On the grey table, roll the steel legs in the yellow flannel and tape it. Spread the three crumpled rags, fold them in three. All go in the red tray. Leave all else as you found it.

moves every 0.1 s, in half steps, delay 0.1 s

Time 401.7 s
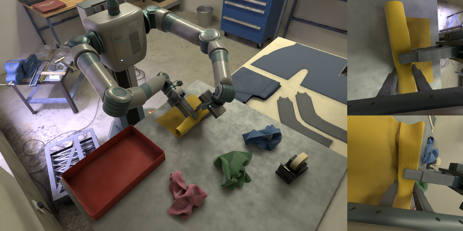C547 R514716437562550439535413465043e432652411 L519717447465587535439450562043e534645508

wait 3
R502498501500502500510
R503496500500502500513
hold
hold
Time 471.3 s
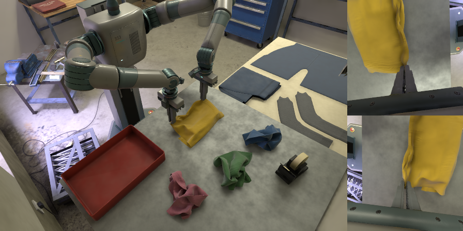C547 R485712434500600500570500429007e411613405 L527713474500600500429500571003e553608546

R510470490 L510470490e497492500
R512470489 L512470489e497494497
R512470489 L513470487e497496497
R512470489e505488507 L512470489e497496497
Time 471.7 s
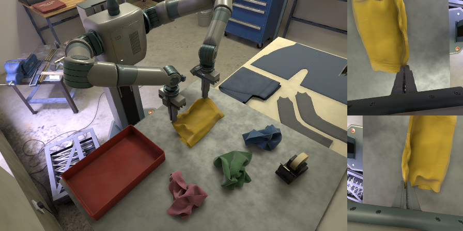C547 R487707432500600500570501429007e411611406 L529707472500600500429500571003e552606547

R512474489e505490507 L510472490e497496497
R510476490 L510476490e498498496
R506480492 L508480493e498498496
R504484495 L505486494e498500493
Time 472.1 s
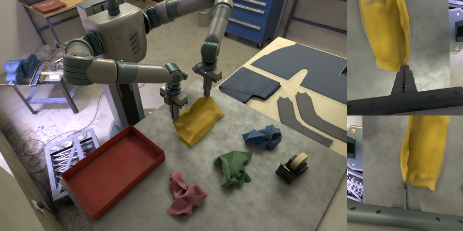C547 R489704430500600500570501429007e411609406 L531704470500600500429500571003e552605547

R501490498 L503490497e500502497
Le499504494
hold
hold
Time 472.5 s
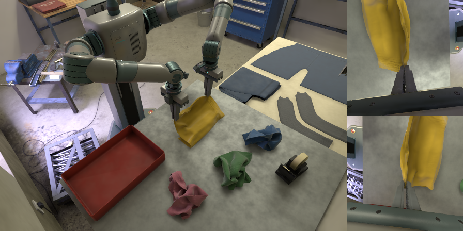C547 R489702429500600500570501429007e412608407 L532702470500600500429500571003e551604547

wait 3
R504490495 L503490497
R510480488 L509480492499502502500
R519464479 L518464481
R527454473 L526452474
R532448469 L529446470
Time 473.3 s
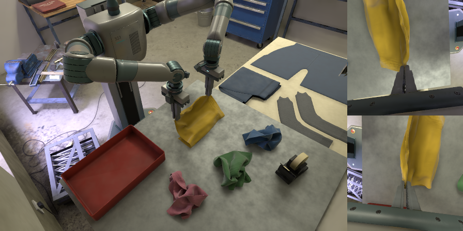C547 R491699427500600500570501429007e412607407 L534699468499600500430500571003e551604547

R535448466 L532446469
R536452465497500497500 L535452466498500496500
R540458463497500495500 L540458463497500495500e486492476
R544464458493500492500 L544466458493500492500
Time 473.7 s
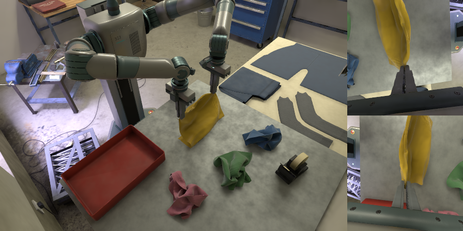C547 R497692422500600500570500429007e414606409 L539691463499600500430500571003e550602545

R548472454492500491500 L546472455492500491500
R550476450489500491500 L549478452490500490500
R550480450489500491500e529502515 L550482450490500490500
R551484449489500488500 L552486452489500488500
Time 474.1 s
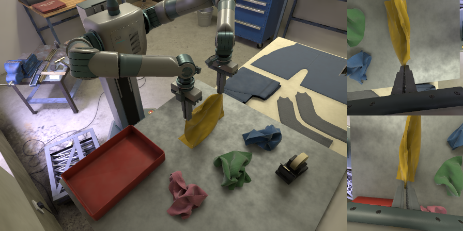C547 R504686414504600497570495429007e417606410 L546686455503600496430505571003e548601542

R551490449489500488500 L550490450489500488500
R550498450487500487500 L549498452487500487500
R550508450487500487500 L550508450487500487500
R550516450487500487500 L549518452487500487500
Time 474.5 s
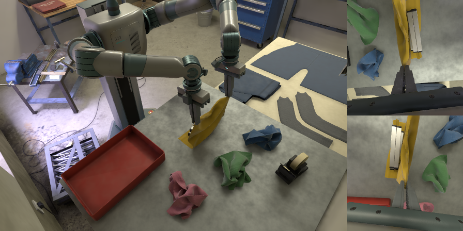C547 R514685404511599490570485430007e423607412 L556685445510599489431515570003e547604537

R552522452487500487500 L549522452487500487500e495526468
R549524452487500487500 L549524452487500487500e494526469
R549526452486500486500 L550526453486500486500
R548526454486500486500 L548526454486500486500
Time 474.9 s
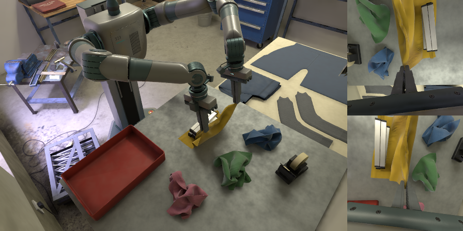C547 R523689396517597483568476431007e427611413 L564689437517597482432524569003e546608532

R546530455486500486500 L546528455486500486500
R545532457487500487500 L544532458487500487500
R541536459487500487500 L543536460489500488500
R537538463489500488500 L536538465490500490500
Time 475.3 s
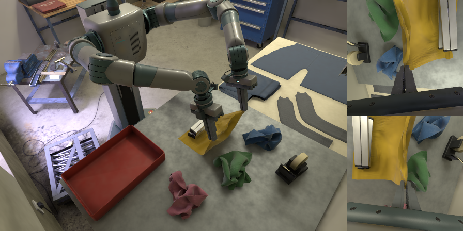C547 R531694388524594476566466433007e431617414 L572694429524594475434534567003e546613529

R532536469490500490500 L531536468490500490500
R524530476493500492500 L523528478492500491500
R517520483495500493500 L517518483
L509508492
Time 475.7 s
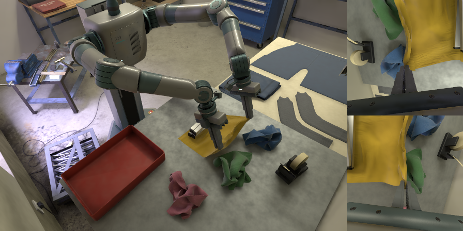C547 R536700383528591471564460435007e433621414 L577700424528592471436540565003e545617526

R503502497 L503504497
L500500500
hold
hold
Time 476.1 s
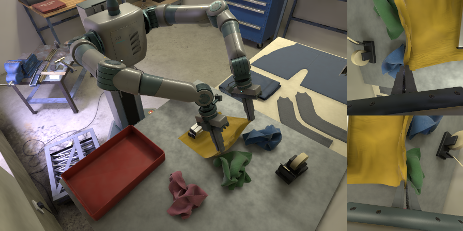C547 R537701381530591470564458435007e434622414 L578702423529591470436541565003e545619525

hold
R497498503500500500525 L499498502498500499525
hold
L497496503
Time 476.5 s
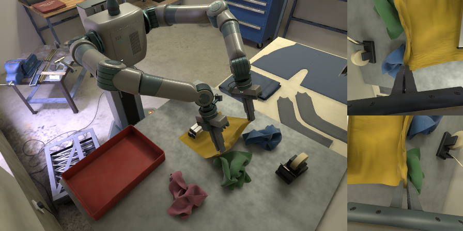C547 R537701381530591470564458436027e434622414 L578702423529591470436542565003e545619525

hold
hold
hold
hold
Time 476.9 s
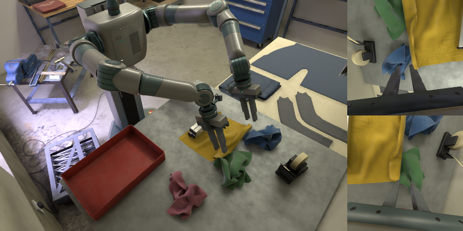C547 R537702382530591470564458435032e434622414 L578701423529591470436542565028e545619525

hold
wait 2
R493486505502500501503 L498488509502500501500
R490474512503500505507 L497478516505500504504
R484458523508498509500 L497462529508500506500
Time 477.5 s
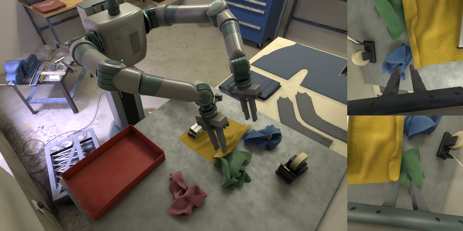C547 R537701382530591470564458435035e434622414 L578701423529591470436542565028e545618526

R478452537511498512505 L496454540511500509500
R474462551513500513500e512476514 L491460552511498512500
R471480564513500516504 L487472561511498512500
R473496576513500516500 L479488568511500512500
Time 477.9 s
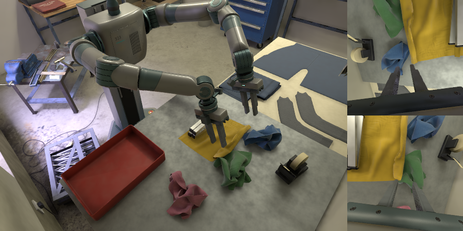C547 R534695386525594476566465434044e433618415 L578695428525593475434536566032e546615529

R473508581514500514505 L476498571511500512500
R473510581513500513500 L474504574511500512500e515488535
R472510583513500513505 L474506574511500512500
R472510583513500513500 L471508574511500512500
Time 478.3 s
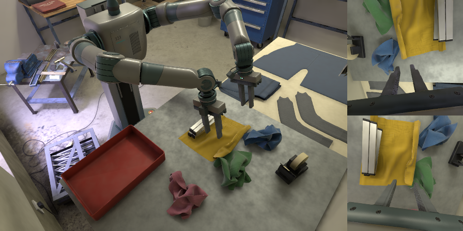C547 R530695399517597483569476431053e434615417 L575694440519596481432527568032e549612536

R472510583513500513505 L473506576511500512500
R472510583513500513500 L471506574511500512500
R472510583514500514505 L472506573511500512500
R472510583514500514500 L472506573512500510500
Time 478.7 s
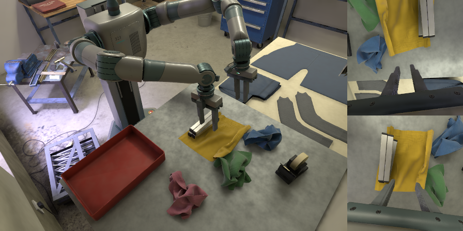C547 R526697414509599491570487430068e435615418 L571696454512598487431518570032e553610546

R473512581513500513500 L472506573511500512500
R481520575511500512500 L471506574511500512500
R490528567508500509500 L472506573511500512500
R504536552 L473504568512500510500e509498530
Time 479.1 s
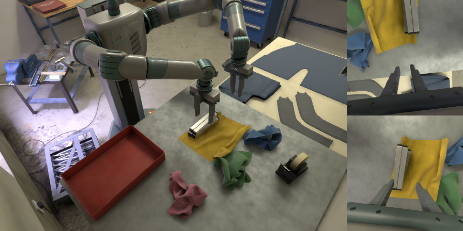C547 R523699426503600497571496429068e437615419 L567697464507599493430510571032e555609552

R513542538503500503503 L477504561511500509500e507498526
R516538525 L480502548509500508500e505500519
R512530517 L486502537e504504514
R507516511 L491500521505500504500e502504504
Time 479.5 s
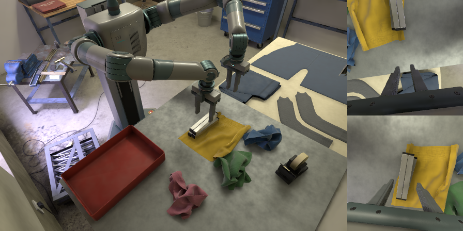C547 R524706434500600500571500429071e442619422 L564698475502600499430502571032e557608558

hold
hold
L496498499500500500500
hold
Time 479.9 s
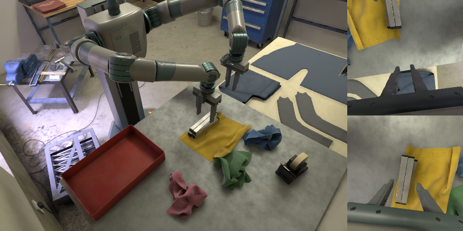C547 R526708435500600500571500429071e443620422 L563698477500600500430500571032e557608559

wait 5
R497498497
L494496501
hold
R496498499
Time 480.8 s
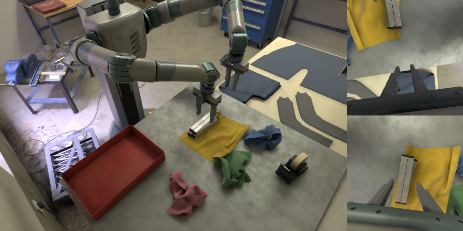C547 R526708435500600500571500429071e443620422 L563698477500600500430500571032e557608559

L497498500
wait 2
R497506500
R497514500
R496528502
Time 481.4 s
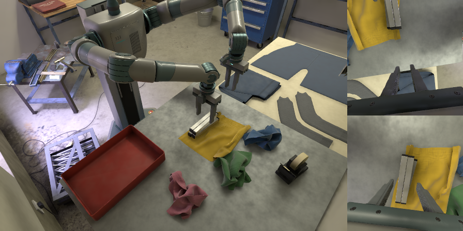C547 R525709434500600500571500429071e443621422 L562698477500600500430500571032e557608559

R497538500
R497546500e510528503
R497548500
R497544500
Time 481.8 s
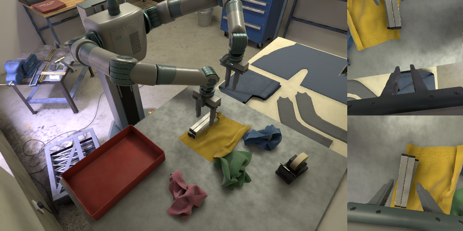C547 R525714434500600500571500429071e444624422 L562698477500600500430500571032e557608559

R497538500
R497530500
R497522500
R497514500
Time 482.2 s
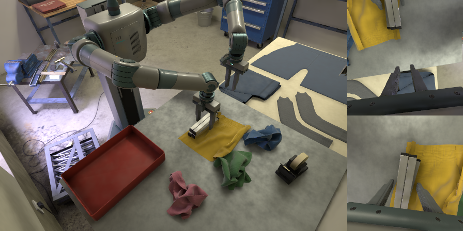C547 R526722434500600500571500429071e445628422 L562698477500600500430500571032e557608559

hold
hold
hold
R496496502500500500489
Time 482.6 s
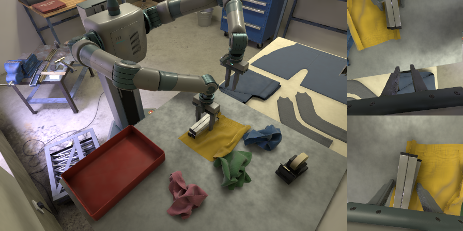C547 R526724434500600500571500429071e445629422 L562698477500600500430500571032e557608559

hold
hold
R497498500
R497498500500500500491
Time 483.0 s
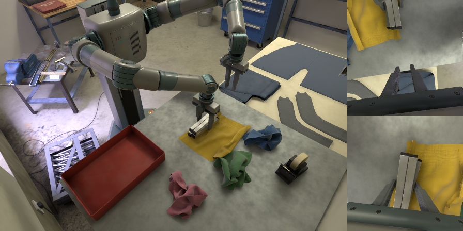C547 R525723435500600500571500429060e445629422 L562698477500600500430500571032e557608559

hold
hold
R497498500501500498491
hold
